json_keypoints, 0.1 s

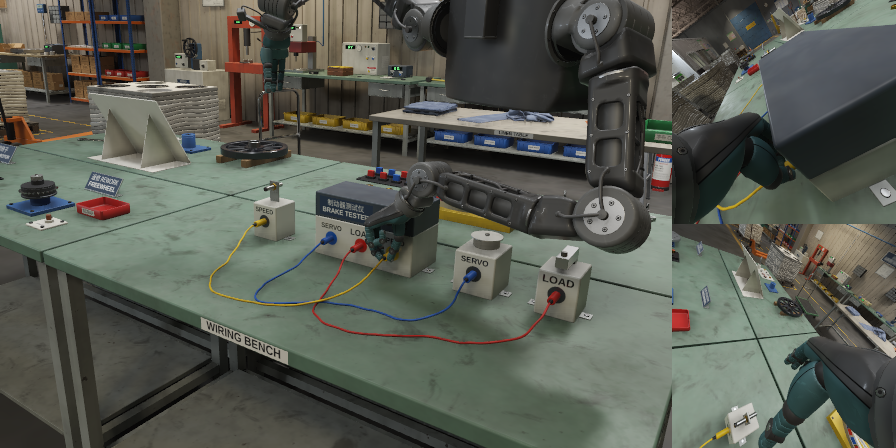R 363 -460 391, 8 3 -100, -42 -91 -6, 96, tips 15 -12 123, 21 106 124, 4 106 125, -13 107 122. L 258 -77 58, -5 -4 -100, -48 88 -1, 7, tips 17 -35 125, 25 -59 126, 9 -56 125, -11 -43 56. Base. Camera 966 933 536, -47 -82 -32, -87 49 1
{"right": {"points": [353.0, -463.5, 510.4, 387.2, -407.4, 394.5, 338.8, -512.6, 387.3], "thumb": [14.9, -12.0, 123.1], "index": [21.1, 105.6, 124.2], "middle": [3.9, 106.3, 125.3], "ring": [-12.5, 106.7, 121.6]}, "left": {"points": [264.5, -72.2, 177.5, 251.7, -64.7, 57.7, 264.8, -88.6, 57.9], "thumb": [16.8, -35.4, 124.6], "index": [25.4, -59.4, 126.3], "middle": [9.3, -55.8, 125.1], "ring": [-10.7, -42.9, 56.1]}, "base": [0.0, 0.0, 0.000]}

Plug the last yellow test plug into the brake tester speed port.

{"right": {"points": [353.0, -463.1, 510.3, 387.2, -406.9, 394.4, 338.8, -512.1, 387.2]}, "left": {"points": [267.4, -69.6, 176.6, 256.3, -64.8, 56.7, 265.9, -82.4, 56.8], "thumb": [16.8, -46.4, 119.6], "index": [23.4, -55.4, 123.3], "middle": [6.3, -53.8, 122.1], "ring": [-9.7, -40.9, 60.1]}}
